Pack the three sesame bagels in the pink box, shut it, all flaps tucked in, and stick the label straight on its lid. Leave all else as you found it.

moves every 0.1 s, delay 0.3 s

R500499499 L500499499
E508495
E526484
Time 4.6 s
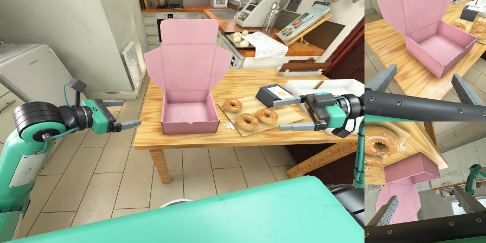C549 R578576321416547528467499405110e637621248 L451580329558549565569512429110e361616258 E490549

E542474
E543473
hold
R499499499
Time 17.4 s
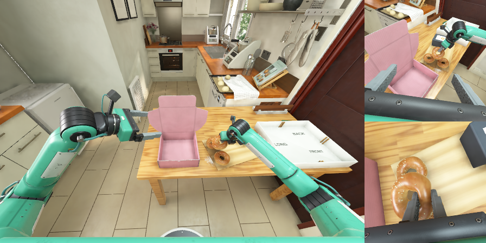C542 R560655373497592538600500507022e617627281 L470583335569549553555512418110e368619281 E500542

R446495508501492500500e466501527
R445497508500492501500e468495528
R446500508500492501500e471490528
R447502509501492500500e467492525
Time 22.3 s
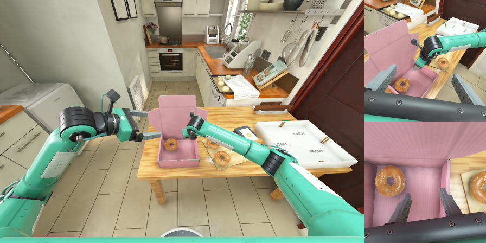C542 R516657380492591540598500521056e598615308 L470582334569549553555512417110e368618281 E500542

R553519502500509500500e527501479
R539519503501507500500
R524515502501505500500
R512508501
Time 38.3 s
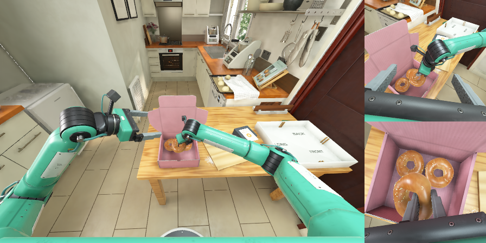C542 R499653369482591537590500544022e593614311 L470583334569549553555512417110e369619281 E500542

R500507499
R500516498e497509495
R500529498e496514491
R500538497e495516490
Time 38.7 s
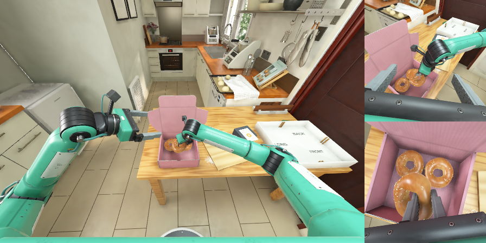C542 R499655369482591537590500544022e593614310 L470583334569549553555512417110e368619281 E500542

R500543497e495516490
R500541497e495516490
R501535497e495513491
R501529497e495511493
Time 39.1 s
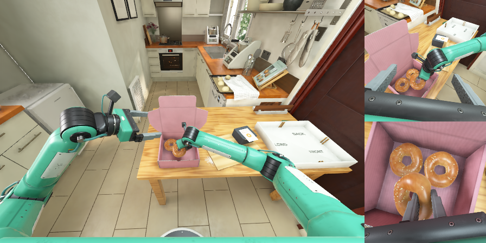C542 R499668368482591537590500544022e592619307 L470583334569549553555512417110e368619281 E500542

R501520497
R501513498500500500523
hold
R500501499
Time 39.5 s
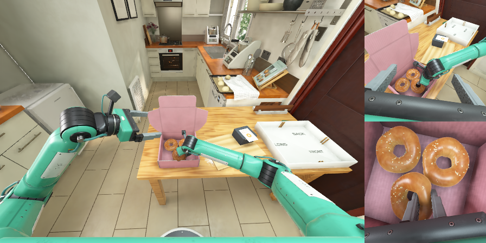C542 R499683368482591537590500544022e590625303 L470583334569549553555512417110e368619281 E500542

hold
hold
hold
hold
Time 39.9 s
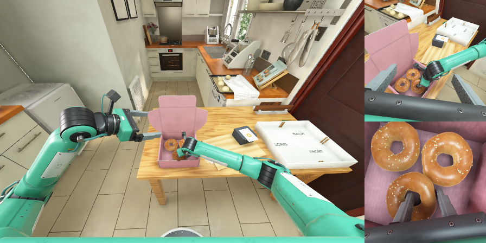C542 R499684368482591537590500543045e590626303 L470583334569549553555512417110e368619281 E500542

R502492496 L501501505502501495500
R503484494499500502500 L501502511505502489500
R501475494496501507500 L500504517506505480500
R499468495491503513500 L499504522506508473500
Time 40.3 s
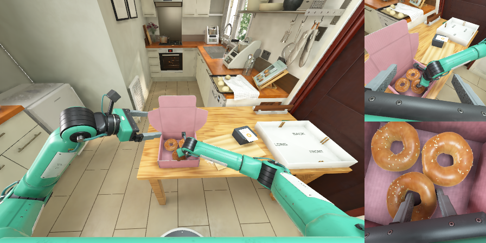C542 R499684367482591537590500543045e590626303 L470583335571546553555511417110e368620279 E500542

R495466498486505521500 L498504523504511469500
R493467501483506526500e511502492 L497502522502512468500e530536477
R494467502482508528500 L497501520498512468500e544539487
R496467502483510528500 L497500517495511468487
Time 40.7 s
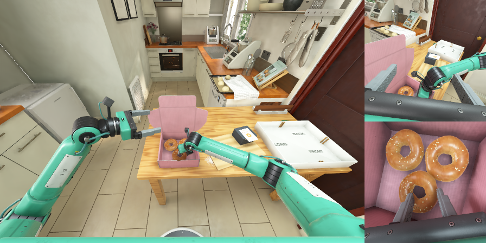C542 R498671366467590527590522539045e596623303 L470585344588515546547499412110e372632264 E500542

R498466501483511528500 L496499515491510468500
R498466499482512527500 L495498515489508468491
R500466500482512527500 L494499516486504469500
R501466500483513527500 L493500518483501471491
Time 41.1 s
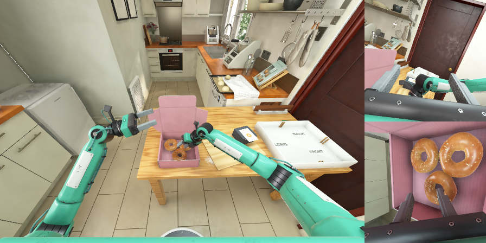C542 R496658367435575512576563516045e600626297 L467585352591475532525474407097e391648260 E500542

R503466500482513526500 L492502518480499472500
R504465500481513526500 L491503519478497474491
R506466501481513526500 L491505519476495477500
R507466501481514525500e495519477 L491505520474493479491
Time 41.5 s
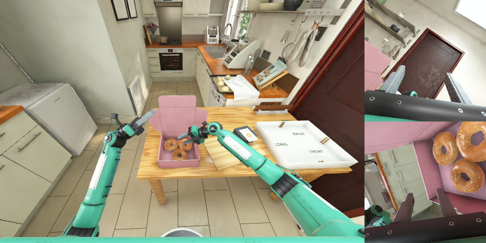C542 R497643367413548511546587485045e602631290 L464585360575446539505446416078e410656256 E500542

R509467502480513524500 L491507520472491482500
R510468503480512524500 L491507520471491485492
R510472504481511522500 L490507517473492489500
R508476504483510519500 L490507515476492492500e411449532
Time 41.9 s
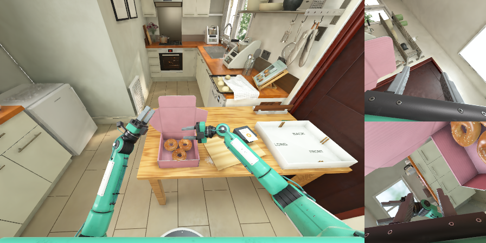C542 R500631368404521518512590458045e602637283 L461588368555444562491422438060e414658252 E500542

R509478505483510518500 L490509515476492494491e428444537
R513476506481510519500 L492511517472492495500
R516475508478511521500 L491512518468493496496
R517476510477512522500 L492514518465494498500
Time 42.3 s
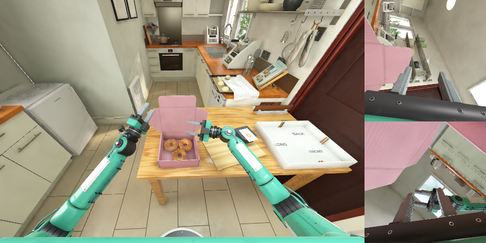C542 R505619371405496532475571434045e601643274 L458592377538468587481405473044e380639262 E500542

R517478511476512521497 L492514517464495499500
R517480511475511520500 L493513516465496500500
R516484511476510518500 L494512514467498501500
R513489510481509514500 L496509510473500502500
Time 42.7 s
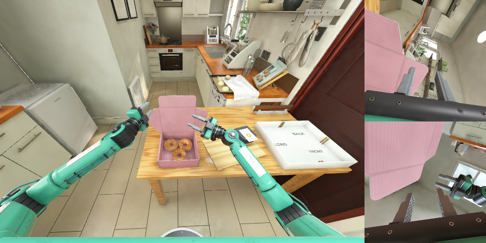C542 R511610374414483548449539423045e601645270 L454597384530505595478403512040e367621276 E500542

R509491507486507511500 L497506507479501502500
R508492505487505509500e548434533 L498504506482501501500
R510493506486506509500e540432533 L498504506482501501500
R514494510481508512500e527440528 L496507509476502502500
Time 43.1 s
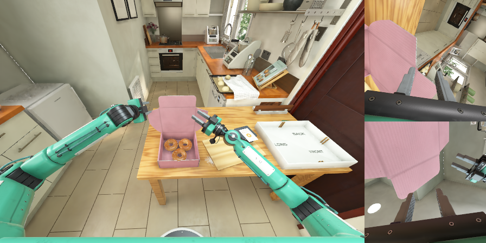C542 R517604379426482565434501425042e614636273 L452602390527545585479416551040e365604289 E500542

R514496513475510514500e516449525 L494509511470503502500
R515496515472512515500e510454522 L494507512466505502500
R514498514471512514500 L495507511466506503500
R513500512471512513500 L495506510467507503500
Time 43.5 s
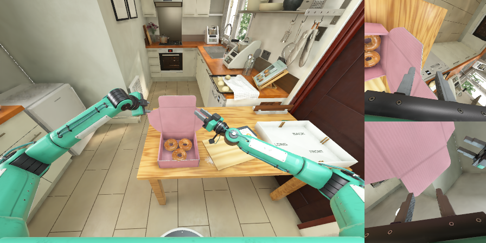C542 R521601383436487576429472435042e630610285 L450605394527570566483436575040e368597298 E500542

R512501511471513512497 L495505509468506503500
R510502510470514512500 L495502506475505502500
R509503510470514512500 L497500503483503502500
R508504508470513511500 L497500501492501501500
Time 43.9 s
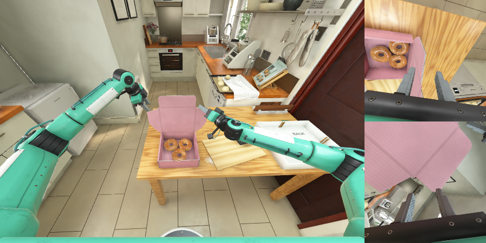C542 R527601389451509587430436467042e633592292 L448609399528593522493479597040e380587312 E500542

R507504507470514510500
R506504507470514509500
R505504506470514508500
R505504506469514507500
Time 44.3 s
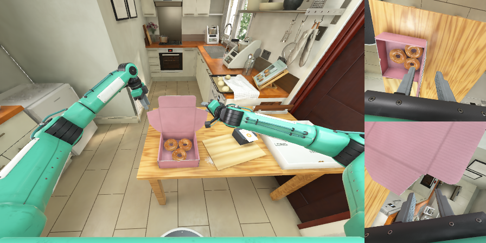C542 R531604394465543583443420518039e630578301 L447609401526596500497500600040e392581320 E500542

R506504505469515507500
R505504505469515507500
R504504505469515506500
R503503506470514505500
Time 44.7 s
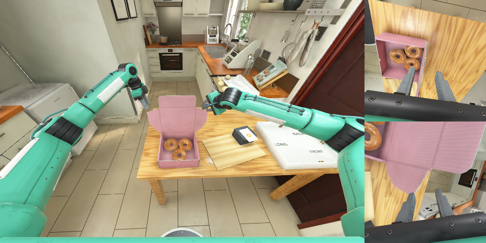C542 R533606397474573563460432562039e624570308 L447609401526597501497500600040e392581320 E500542

R502503507470514505500
R502504509469513505500e461495523
R502503509471512504500e457494524
R501502507477510502500
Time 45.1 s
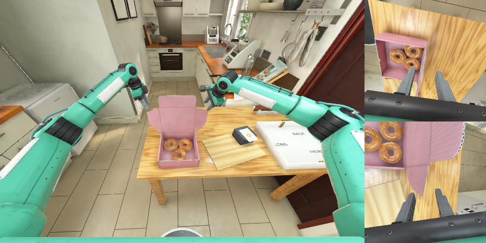C542 R535608400476592530481465592039e613567316 L447609401526597501497500600040e392581320 E500542

R501502504484507501500
hold
R501499499498501500500
hold
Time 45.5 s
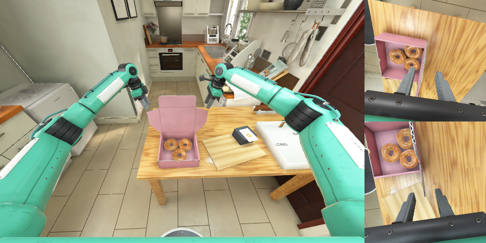C542 R535609403474597502495497600039e601565322 L447609401526597501497500600040e392581320 E500542

hold
hold
hold
L501498498
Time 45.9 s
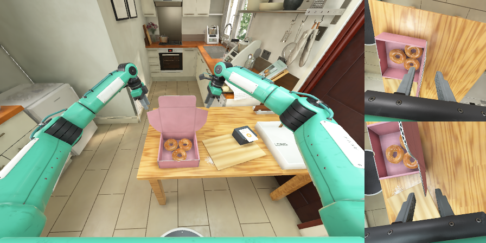C542 R535609403474597498497501600039e597565324 L447609401526597501497500600040e391581320 E500542

L501498497
hold
hold
hold
R499504497 L502504498
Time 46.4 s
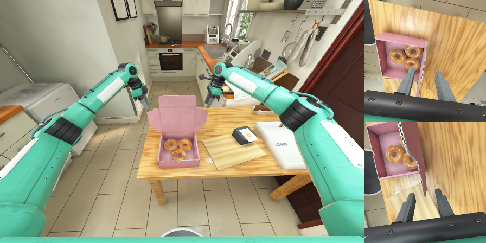C542 R535609403474597498497501600039e597565324 L447609400526597501497500600040e391581320 E500542

R498510495501500500500 L505510497
R496519494 L507518497
R494525494 L508524497
R493528496 L508528498
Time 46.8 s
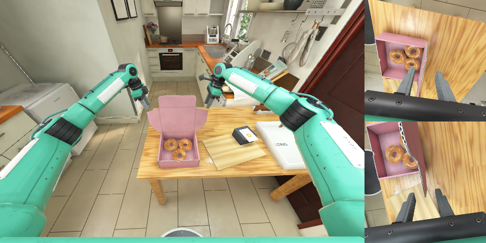C542 R535611403474597499497500600039e598567324 L448611400526597501497500600040e392583319 E500542

R493526498 L507527499
R494520498 L506521499
R496514498e494506501 L504513498
Re495501502 L502505498
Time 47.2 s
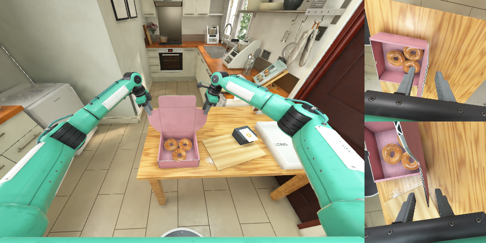C542 R532623402474597499497500600039e597573323 L451622400526597501497500600040e393588319 E500542

R500500499
hold
R500499499500500500461 L500499499500500500460
hold
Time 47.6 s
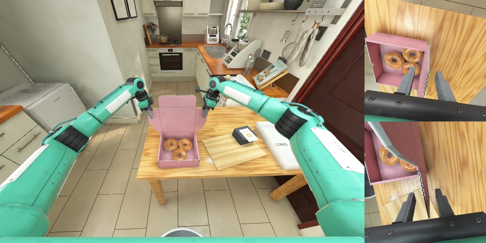C542 R531626402474597499497500600039e597574324 L452626400526597501497500600040e394590318 E500542

hold
hold
hold
hold
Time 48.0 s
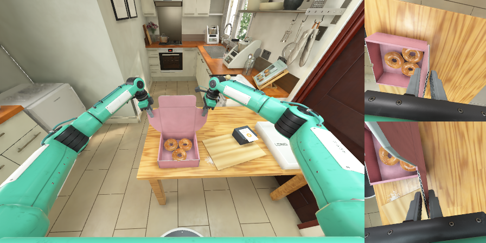C542 R531626402474597499497500600002e597574324 L452626400526597501497500600003e394590318 E500542

hold
hold
hold
R500499498
R500499497
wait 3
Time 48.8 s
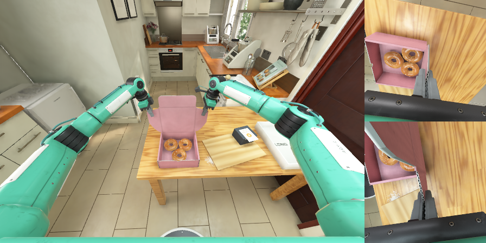C542 R531626402474597499497500600002e597574324 L452626400526597501497500600002e393590318 E500542

R500499497500503500500 L501499497500497500500
R499499495500507500500 L501499495500493500500
R499499492501513500500 L502499493500487500500
R499499491501517500500 L502499491500483500500
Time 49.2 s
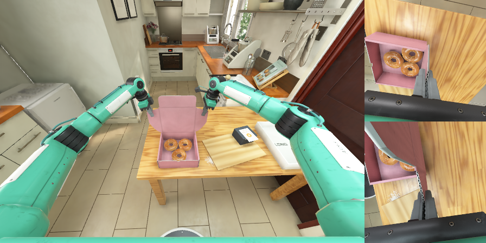C542 R531626401474597500498500600002e597574323 L452626399526597502496500600002e393590318 E500542

R498499490501519501500 L503499490500481500500e492503494
R497499490501519501500 L503499490500480500500
R496499490501519501500 L504499490500480500500
R496499490500520501500 L505499490500480500500
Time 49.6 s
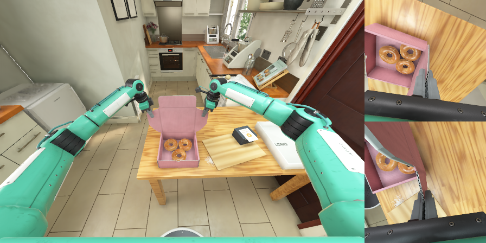C542 R531626399475597506517499599002e601574322 L452626397525596507477499597002e390592316 E500542

R495499490501520501500e505497498 L505499490500480500500
R495499490501520501500 L506500491500480500500
R494499491501520501500 L506499491500480500500
R494499492501519501500 L507499491500480500500
